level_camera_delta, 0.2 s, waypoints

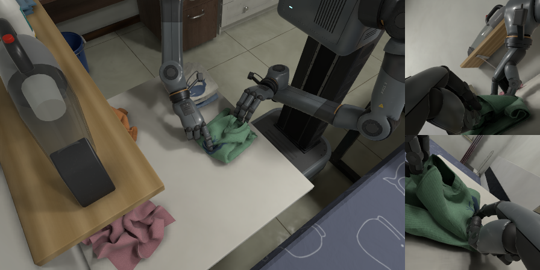R -13 757 519, 10 97 -20, 42 -23 -88, 0, tips 35 77 95, 30 111 120, 6 40 65, -13 37 59. L 120 713 576, -52 54 -66, 33 84 43, 0, tips 17 -42 122, 24 -56 124, 6 -55 124, -13 -51 121. Base. Camera 1496, 0 82 57, 100 0 0

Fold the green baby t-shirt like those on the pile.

R500503500501500501500t500500500i500496501m500500500r500500500 L502501503500500500500t501492497i499506498m500503499r500500500 B500500500
